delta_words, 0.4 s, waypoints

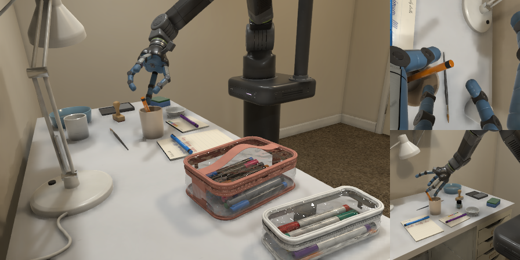R -164 161 840, -24 67 -70, -97 -14 20, 53, tips 0 -36 147, 90 0 145, 0 33 147, -61 1 156. Camera 329, -2 34 94, 100 6 0

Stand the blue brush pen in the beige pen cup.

R right 6 up 59 away 19 tipaway 0t500501499i500500500m500500500r495500499
